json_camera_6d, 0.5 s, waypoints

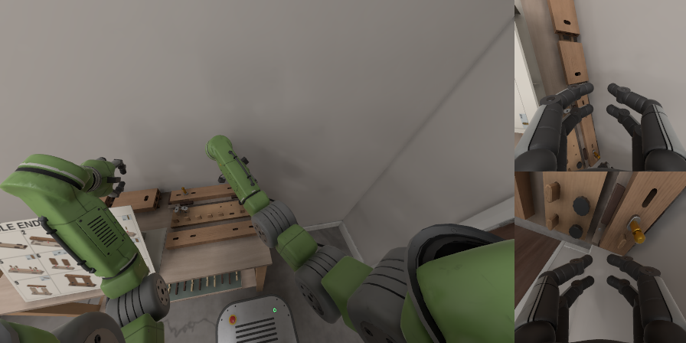R -36 44 784, 38 49 78, -54 -57 62, 20, tips 19 -18 146, 18 18 147, -18 18 146, -18 -18 146. L -435 18 524, -35 1 94, 7 -100 3, 19, tips 19 18 146, 18 -18 146, -18 -18 146, -18 18 146. Base. Camera 1587, 0 -66 -75
{"right": {"position": [-0.036, 0.044, 0.784], "rotation": [-0.748, 0.662, -0.051, -0.543, -0.567, 0.619], "gripper": 0.020, "thumb": [0.019, -0.018, 0.146], "index": [0.018, 0.018, 0.147], "middle": [-0.018, 0.018, 0.146], "ring": [-0.018, -0.018, 0.146]}, "left": {"position": [-0.435, 0.018, 0.524], "rotation": [-0.934, -0.079, -0.348, 0.072, -0.997, 0.033], "gripper": 0.019, "thumb": [0.019, 0.018, 0.146], "index": [0.018, -0.018, 0.146], "middle": [-0.018, -0.018, 0.146], "ring": [-0.018, 0.018, 0.146]}, "base": [0.000, 0.000, 0.000]}

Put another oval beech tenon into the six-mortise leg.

{"right": {"position": [-0.046, 0.059, 0.771], "rotation": [-0.080, 0.834, -0.546, -0.981, 0.032, 0.192], "gripper": 0.020, "thumb": [0.018, -0.018, 0.146], "index": [0.018, 0.018, 0.147], "middle": [-0.018, 0.017, 0.146], "ring": [-0.018, -0.017, 0.146]}, "left": {"position": [-0.435, 0.019, 0.524], "rotation": [-0.934, -0.079, -0.349, 0.072, -0.997, 0.033], "gripper": 0.019, "thumb": [0.019, 0.018, 0.146], "index": [0.018, -0.018, 0.146], "middle": [-0.018, -0.018, 0.146], "ring": [-0.018, 0.018, 0.146]}, "base": [0.000, 0.000, 0.000]}
